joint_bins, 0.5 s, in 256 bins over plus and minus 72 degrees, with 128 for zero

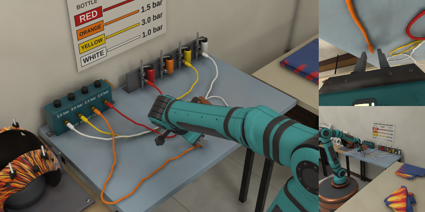R joints 4 -19 136 -39 71 109, 401 -158 27, -8 -60 -80, 99 -13 -1, 32. Camera -301 602 992, 60 -50 -62, -65 -76 -1

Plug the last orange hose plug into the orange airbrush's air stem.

128 128 129 127 126 129 0
